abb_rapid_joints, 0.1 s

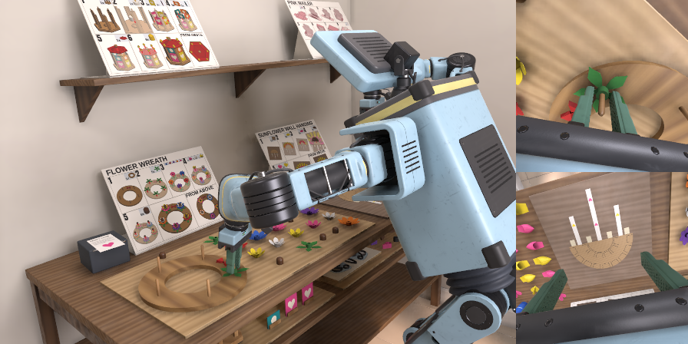R joints 4 121 34 112 119 -86 36, 424 -370 285, 0 0 -100, 0 100 0, 110. L joints 105 89 -96 125 -108 71 -121, 382 443 41, 15 6 -99, -34 94 1, 25. Torso joints 405. Base. Camera -467 1177 600, 68 -69 -26, -72 -69 -6
T_ROB_R: MoveAbsJ [4.0,121.1,34.0,111.6,119.1,-86.3,35.8], vmax, fine, tool0;
T_ROB_R: g_MoveTo 110.0;
T_ROB_L: MoveAbsJ [105.2,89.3,-95.8,124.8,-108.5,71.2,-121.3], vmax, fine, tool0;
T_ROB_L: g_MoveTo 24.9;
Set_torso [404.7];
Set_base [0.0,0.0,0.0];

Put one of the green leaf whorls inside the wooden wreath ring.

T_ROB_L: g_MoveTo 27.8;
Set_base [-0.1,0.2,0.0];
